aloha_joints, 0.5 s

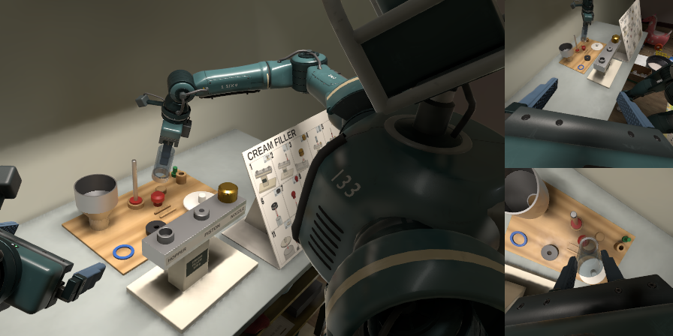R joints 79 74 -88 91 -104 71 11, 486 -477 174, 22 -12 -97, 15 -98 15, 44. L joints 52 40 -26 103 -75 87 -55, 458 120 375, 1 -83 -56, -96 15 -24, 110. Torso joints 450. Base. Camera 209 496 761, 4 -85 -52, -99 -11 10
[0.911, 0.699, -0.456, 1.792, -1.310, 1.526, -0.958, 1.00, 1.371, 1.291, -1.542, 1.592, -1.822, 1.242, 0.189, 0.40, 0.450, 0.000, 0.000, 0.000]

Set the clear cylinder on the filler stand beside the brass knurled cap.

[0.911, 0.699, -0.456, 1.793, -1.311, 1.525, -0.958, 1.00, 1.392, 1.397, -1.526, 1.917, -1.953, 1.244, 0.068, 0.36, 0.450, 0.000, 0.000, 0.000]
